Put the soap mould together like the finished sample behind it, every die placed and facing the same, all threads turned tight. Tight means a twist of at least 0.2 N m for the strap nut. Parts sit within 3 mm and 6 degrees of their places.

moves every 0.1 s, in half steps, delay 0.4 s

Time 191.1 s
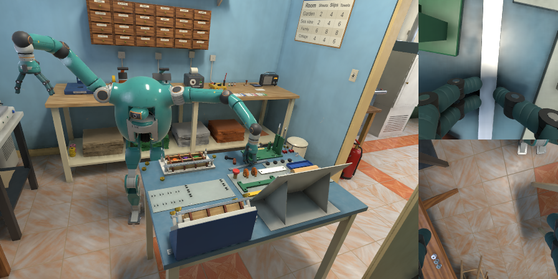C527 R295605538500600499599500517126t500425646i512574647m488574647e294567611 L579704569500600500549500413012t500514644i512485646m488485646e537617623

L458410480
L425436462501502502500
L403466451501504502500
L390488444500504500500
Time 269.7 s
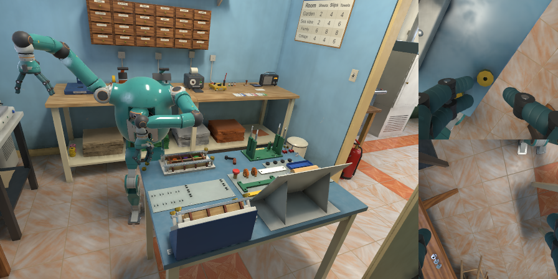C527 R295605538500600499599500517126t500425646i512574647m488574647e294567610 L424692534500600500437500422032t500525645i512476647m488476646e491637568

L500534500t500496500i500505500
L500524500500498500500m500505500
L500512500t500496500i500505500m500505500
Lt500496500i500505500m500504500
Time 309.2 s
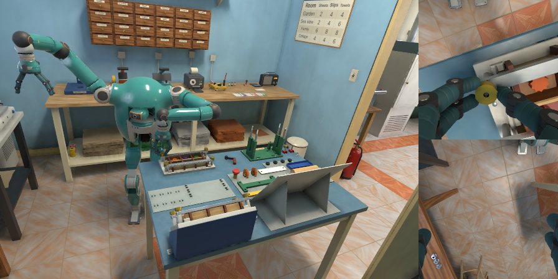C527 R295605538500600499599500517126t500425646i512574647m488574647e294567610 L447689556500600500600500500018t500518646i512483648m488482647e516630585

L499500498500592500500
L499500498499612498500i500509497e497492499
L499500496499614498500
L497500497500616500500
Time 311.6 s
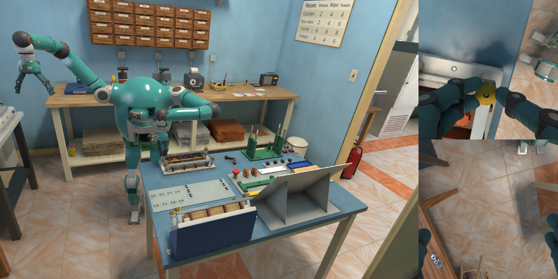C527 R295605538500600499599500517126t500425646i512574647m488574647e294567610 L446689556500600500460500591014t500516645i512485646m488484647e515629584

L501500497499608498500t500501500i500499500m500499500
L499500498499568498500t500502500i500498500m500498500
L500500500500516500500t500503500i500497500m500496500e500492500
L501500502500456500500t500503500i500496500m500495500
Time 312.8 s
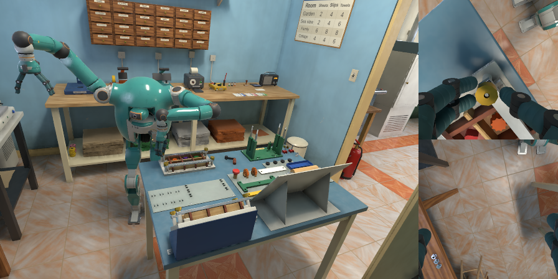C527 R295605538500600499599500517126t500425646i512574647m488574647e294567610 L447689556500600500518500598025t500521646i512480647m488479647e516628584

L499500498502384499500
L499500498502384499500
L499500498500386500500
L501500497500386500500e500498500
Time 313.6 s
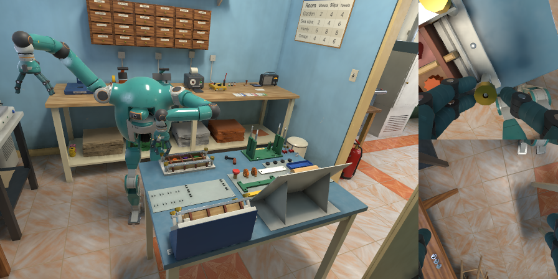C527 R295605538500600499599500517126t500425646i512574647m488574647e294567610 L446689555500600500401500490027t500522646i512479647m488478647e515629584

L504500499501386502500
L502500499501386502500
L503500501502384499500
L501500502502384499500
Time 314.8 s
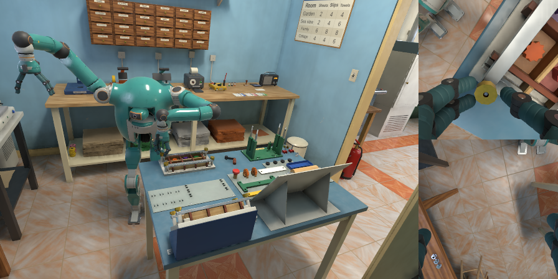C527 R295605538500600499599500517126t500425646i512574647m488574647e294567610 L447689555500600500592500460024t500521646i512480647m488480647e516630585

Lt500486494i500510496m500511496
L500502500500510500500t500488494i500509496m500510496
L500500500500550500500t500488495i500510497e500492500
L499500498500592500500i500509497m500509497
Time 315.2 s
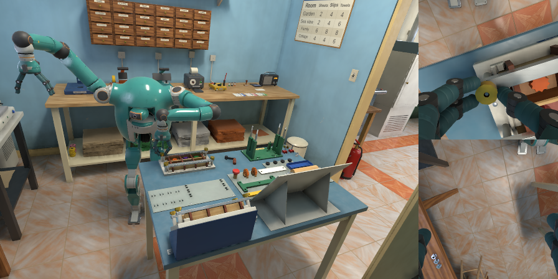C527 R295605538500600499599500517126t500425646i512574647m488574647e294567610 L447689556500600500600500501018t500518646i512483647m488482647e516631585

L499500498500610500500
L499500498500614500500
L499500498499616498500
L497500499497616499500e497492499
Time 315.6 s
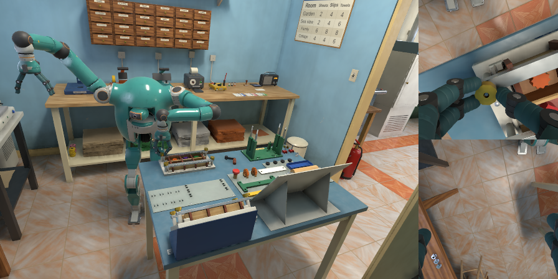C527 R295605538500600499599500517126t500425646i512574647m488574647e294567610 L447689556500600500599500484015t500516645i512484646m488484646e516630585

L497500499498616501500
L497500499500616500500
L497500499499616498500t500487495i500510497
L497500499497614499500t500488495i500509497
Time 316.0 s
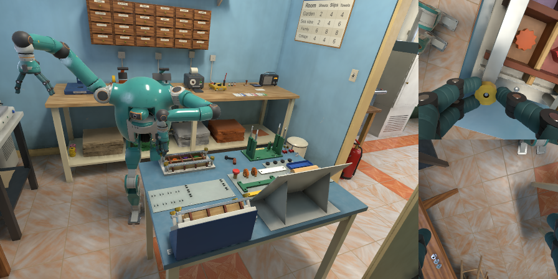C527 R295605538500600499599500517126t500425646i512574647m488574647e294567610 L447689555500600500553500415015t500516645i512484646m488484646e516630584

L498500501498614501500t500488496
L498500501500616500500t500489496e499494498
L498500501500616500500
L498500501500616500500
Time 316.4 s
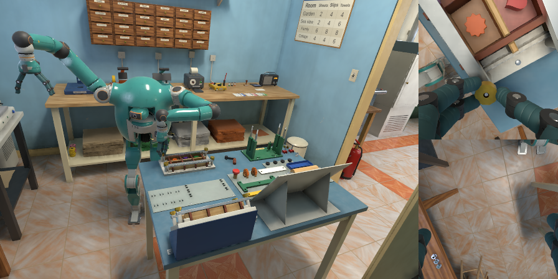C527 R295605538500600499599500517126t500425646i512574647m488574647e294567610 L447689555500600500458500409015t500516645i512484646m488484646e515629584

L498500501498616501500t500487494i500511496m500510496
L498500501498616501500t500489496i500509497m500509497
L501500502497614499500t500487494i500511496m500511496e498492501
L501500502499614498500t500485494i500512496m500512496
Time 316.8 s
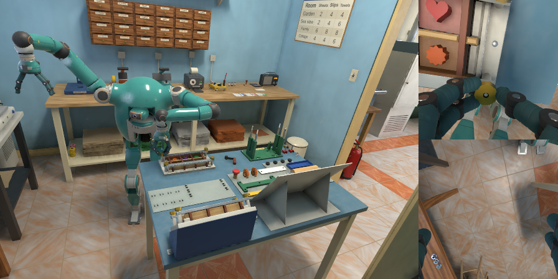C527 R295605538500600499599500517126t500425646i512574647m488574647e294567610 L446689555500600500404500473015t500516645i512484646m488484646e515629584

L500500500500616500500t500487495i500510497m500510497
L500500500500616500500t500488495
L500500500500616500500t500486494i500510496m500511496
L500500500500616500500t500484493i500512495m500512495
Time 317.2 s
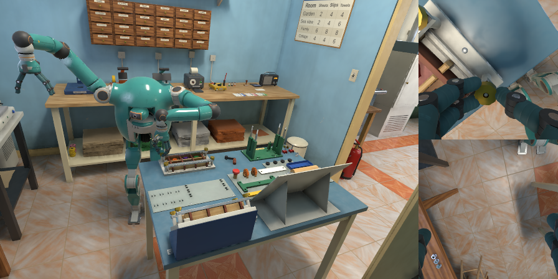C527 R295605538500600499599500517126t500425646i512574647m488574647e294567611 L446689556500600500412500548015t500516645i512484646m488484646e515628584

L502500499500616500500t500483493m500513496e505494503
L502500499500616500500t500487495i500509497m500510497
L502500499500616500500t500496498i500503499m500503499
L502500499500608500500t500501500i500499500m500499500
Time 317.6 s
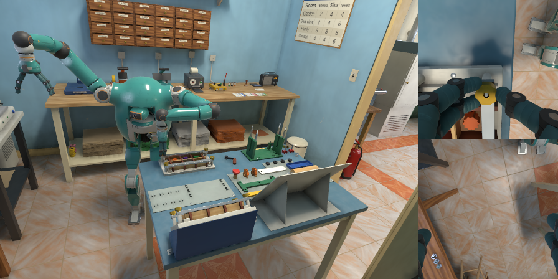C527 R295605538500600499599500517126t500425646i512574647m488574647e294567611 L447689556500600500480500598015t500516645i512485646m488484646e515628584

L500500500500566500500t500502500i500498500m500497500
L500500500500516500500t500503500i500497500m500496500
L498500501500456500500t500504500i500496500m500496500
L498500501500410500500e500494500
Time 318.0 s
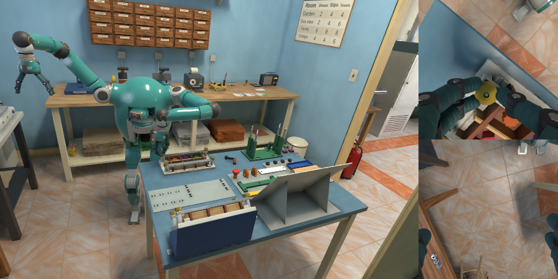C527 R295605538500600499599500517126t500425646i512574647m488574647e294567610 L447689556500600500563500578015t500516645i512485646m488484646e516628584

L498500501500392500500
L498500501500388500500
L498502501501386502500i500499500
L497500499501386502500
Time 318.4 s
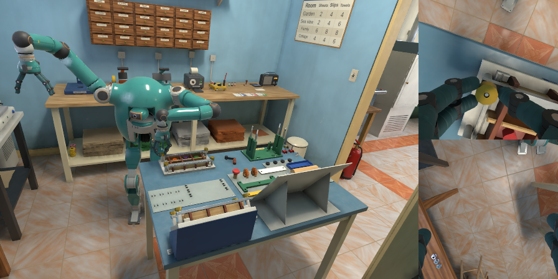C527 R295605538500600499599500517126t500425646i512574647m488574647e294567610 L447689556500600500573500568022t500520645i512482647m488481647e516628584

L497500499500388500500e499498498
L497500499500388500500
L499500498501386502500
L499500498501386502500t500501500
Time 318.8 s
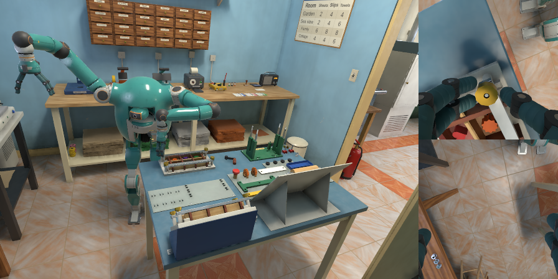C527 R295605538500600499599500517126t500425646i512574647m488574647e294567610 L447689556500600500499500600026t500522645i512479647m488479647e516628584

L501500497502388499500e499498498
L501500497502388499500
L499500498500386500500
L499500498500386500500
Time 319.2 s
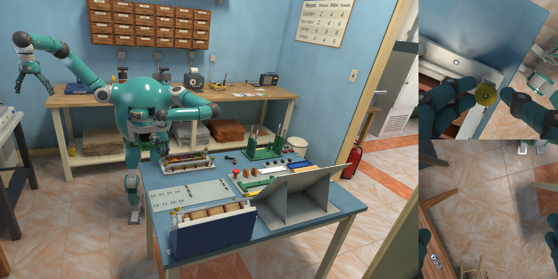C527 R295605538500600499599500517126t500425646i512574647m488574647e294567611 L446689556500600500417500556026t500522645i512479647m488479647e515629584

L502500499501388502500e501498502
L502500499501388502500
L502500499500388500500
L502500499502388499500
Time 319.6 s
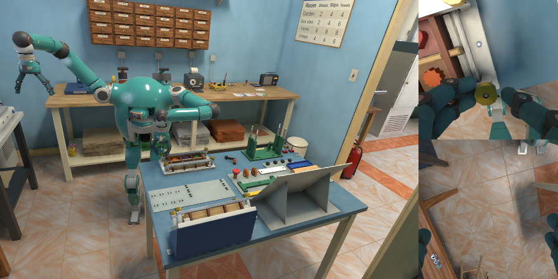C527 R295605538500600499599500517126t500425646i512574647m488574647e294567610 L446689555500600500401500484027t500523645i512479647m488479647e515629584

L502500499500386500500
L502500499500386500500t500496500i500504500m500504500e503496501
L502500499501388502500t500495500i500505500m500505500
L502498499501396502500t500495500i500505500m500505500
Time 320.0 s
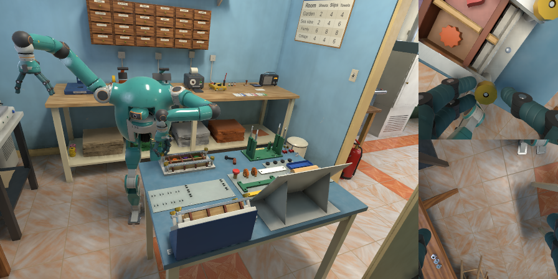C527 R295605538500600499599500517126t500425646i512574647m488574647e294567611 L447689555500600500447500415027t500523645i512479647m488479647e515629584

L503500501500434500500t500495500i500505500m500501500
Lt500495500i500500499
Lt500498499i500502499m500503499
Lt500492496i500507497m500509497
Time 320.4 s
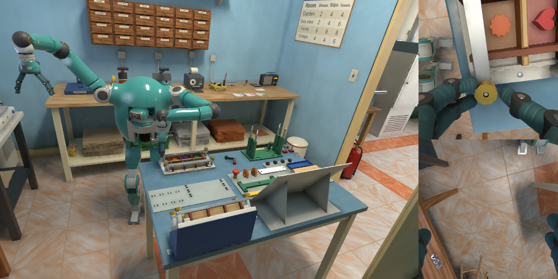C527 R295605538500600499599500517126t500425646i512574647m488574647e294567610 L447689555500600500539500408021t500519645i512482647m488481647e516630584

L498500501500508500500t500485493i500514495m500515494
L498500501500544500500t500476488i500521492m500521491
L497500499500584500500t500473485i500523490m500523490
L497498499500602500500t500472484
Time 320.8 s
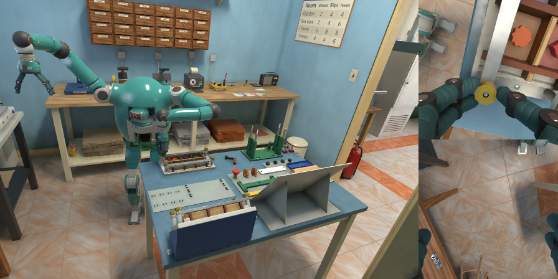C527 R295605538500600499599500517126t500425646i512574647m488574647e294567610 L447689555500600500556500417018t500517646i512482647m488481647e516630585

L497498499500604500500e497492497
L497498499499604498500t500473485
L498498501497606499500m500522490
L498498501498606501500
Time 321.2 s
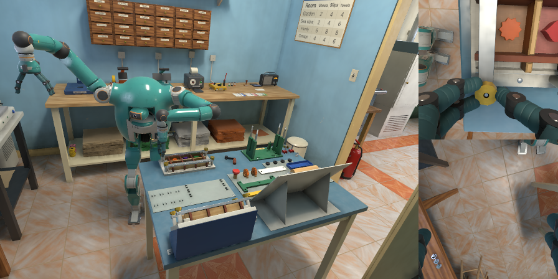C527 R295605538500600499599500517126t500425646i512574647m488574647e294567610 L447689555500600500516500401013t500515645i512485646m488485646e515630584

L498498501500606500500
L498498501500606500500
L498498501498604501500e500492500
L498498501498604501500
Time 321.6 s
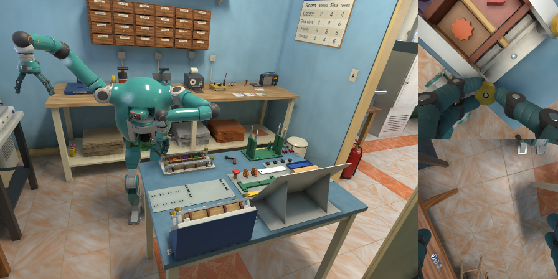C527 R295605538500600499599500517126t500425646i512574647m488574647e294567610 L447689555501600500449500414013t500515644i512485646m488485646e515629584

L500498500500606500500
L500498500500606500500
L500498500498606501500
L500498500498606501500e501492502
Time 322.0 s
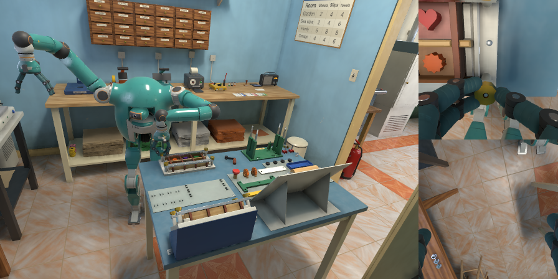C527 R295605538500600499599500517126t500425646i512574647m488574647e294567610 L446690555500600500401500486013t500515644i512485646m488485646e515629584

L500498500500606500500
L500498500500606500500
L500498500498604501500
L500498500498606501500
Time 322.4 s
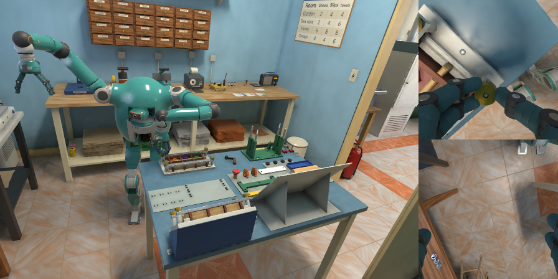C527 R295605538500600499599500517126t500425646i512574647m488574647e294567610 L446690556500600500415500553013t500515644i512485646m488485646e515629584

L500498500500600500500
L499498498500562500500
L497498499500524500500
hold
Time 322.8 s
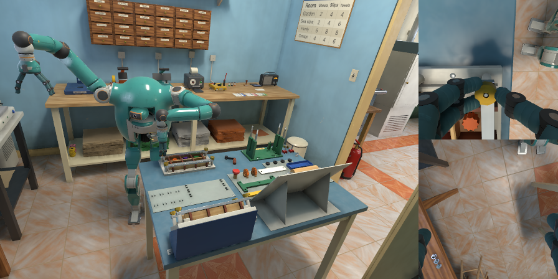C527 R295605538500600499599500517126t500425646i512574647m488574647e294567610 L447690556500600500479500598013t500515644i512485646m488485646e516628584

hold
Lt500479490i500518493m500516494
Lt500493497i500506498m500506498
Lt500501500i500499500m500499500
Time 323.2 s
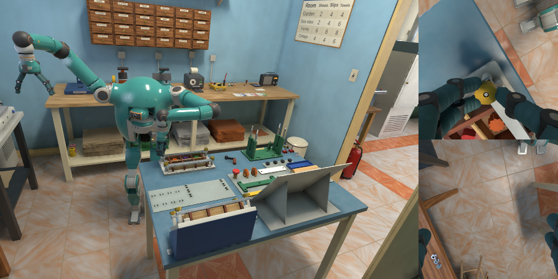C527 R295605538500600499599500517126t500425646i512574647m488574647e294567610 L447689556500600500525500597014t500516644i512484646m488485646e516629585

Lt500502500i500498500m500498500
Lt500502500i500497500m500496500
Lt500503500i500496500m500496500
Lt500504500i500495500m500495500
Lt500504500
Lt500502500
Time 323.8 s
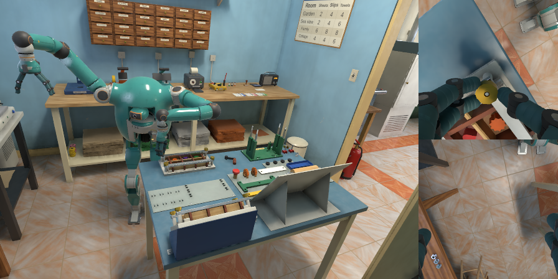C527 R295605538500600499599500517126t500425646i512574647m488574647e294567611 L447689556500600500526500597019t500519645i512483647m488483646e516628584

hold
L500498500
L500482500
L500462500
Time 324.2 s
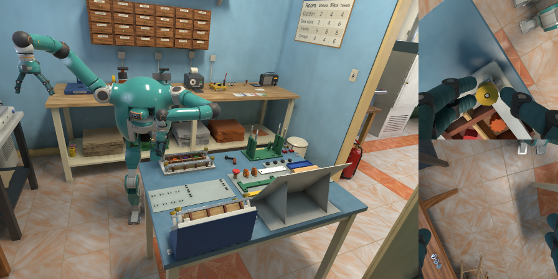C527 R295605538500600499599500517126t500425646i512574647m488574647e294567610 L447689556500600500526500596029t500523645i512478647m488478646e516628584

L500442500e501462502
L501428502
L500418500
L500420500
L500434500
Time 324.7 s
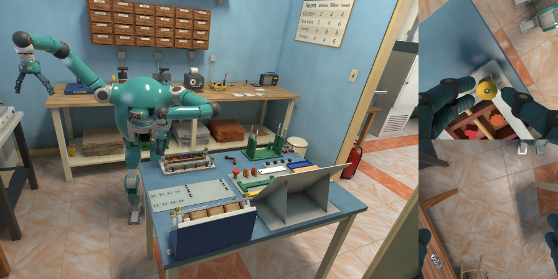C527 R295605538500600499599500517126t500425646i512574647m488574647e294567610 L447685556500600500526500596029t500523645i512478647m488477647e516626584

L500452500
L500476500
hold
L500500500
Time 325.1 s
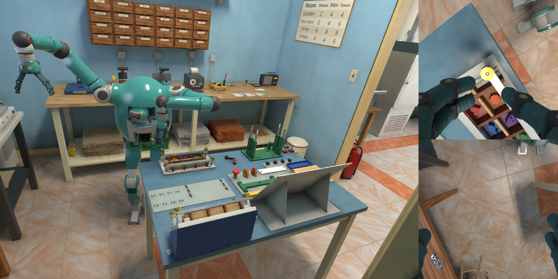C527 R295605538500600499599500517126t500425646i512574647m488574647e294567611 L447666556500600500526500596029t500523645i512478647m488477647e515615585

hold
hold
hold
hold
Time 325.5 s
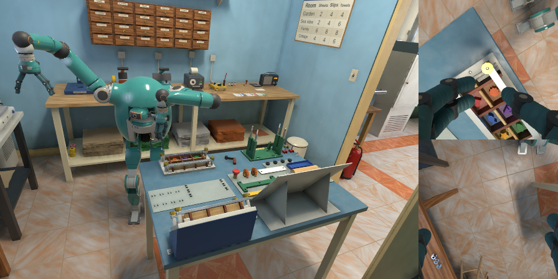C527 R295605538500600499599500517126t500425646i512574647m488574647e294567611 L447662556500600500526500596029t500523645i512478647m488477647e515614585

hold
hold
hold
hold
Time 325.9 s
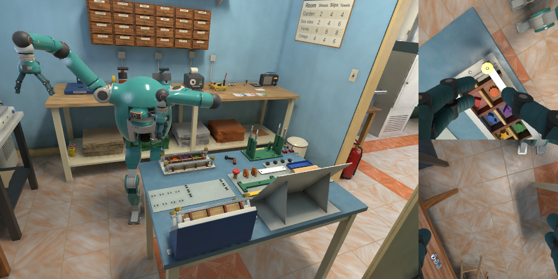C527 R295605538500600499599500517126t500425646i512574647m488574647e294567611 L447662556500600500526500597029t500523645i512478647m488477647e515614585

hold
hold
hold
hold
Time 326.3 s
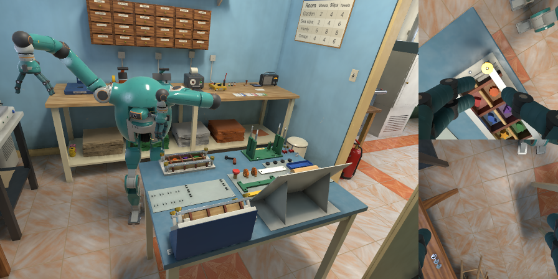C527 R295605538500600499599500517126t500425646i512574647m488574647e294567611 L447662556500600500526500597029t500523645i512478647m488477647e515614585

done
